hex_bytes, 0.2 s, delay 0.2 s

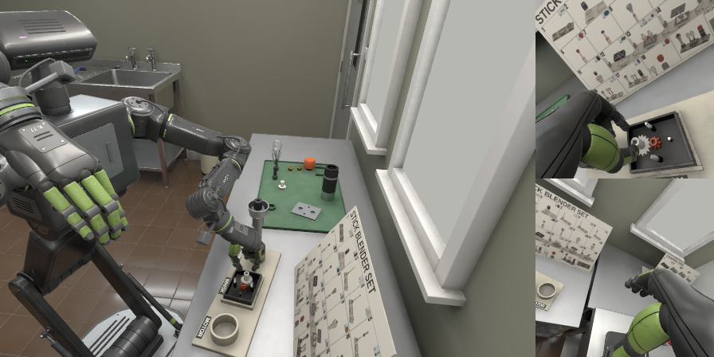R -246 279 356, 0 100 0, 92 0 -39, 96, tips 15 -12 123, 21 106 124, 4 106 125, -13 107 122, -28 104 102. L -34 642 611, 2 100 -2, -100 2 1, 11, tips 15 -28 124, 15 -66 126, 7 -42 71, -10 -42 63, -22 -40 58. Base. Camera 721, 2 51 86, 100 -3 0

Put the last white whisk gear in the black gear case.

7FB80080180080080000080080080080080080080080080080080080080080080081D62B6C78068017C9D5A80080080080080080080080080080080D809800800800800800800
